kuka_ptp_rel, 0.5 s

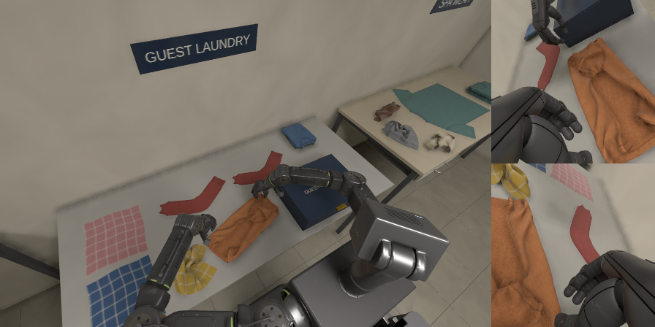R joints 65 37 -76 96 70 -59 2, 534 -72 161, -6 -7 -100, 58 81 -9, 19, tips 13 23 104, 18 55 105, 3 55 105, -10 56 102, -23 57 92. L joints 75 67 -81 112 92 -60 -20, 466 228 211, -6 12 -99, -46 88 14, 22, tips 13 -22 104, 18 -56 105, 3 -56 105, -11 -57 102, -23 -59 92. Torso joints 793. Base. Camera 86 314 1116, 54 -34 -77, -49 -87 5

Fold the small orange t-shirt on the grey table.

R: PTP_REL {A1 0.58, A2 0.22, A3 0.25, A4 0.55, A5 0.43, A6 -0.67, A7 0.28}
R: GRIP(19.1)
L: PTP_REL {A1 0.91, A2 0.11, A3 0.12, A4 0.25, A5 0.57, A6 -0.74, A7 0.27}
L: GRIP(21.8)
SET_torso({t1 -42.9})
